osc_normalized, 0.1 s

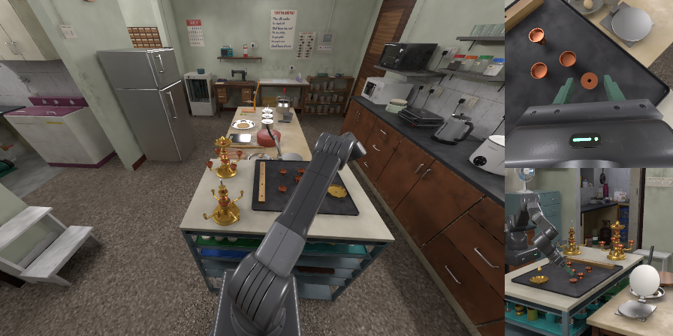R 738 -328 72, 41 50 -76, 77 -64 0, 57. Base. Camera -81 3 679, 79 6 -61, 7 -100 0

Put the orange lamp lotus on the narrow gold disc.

[0.000, 0.000, 0.000, 0.000, 0.000, 0.000, -0.03, 0.000, 0.000, 0.000]
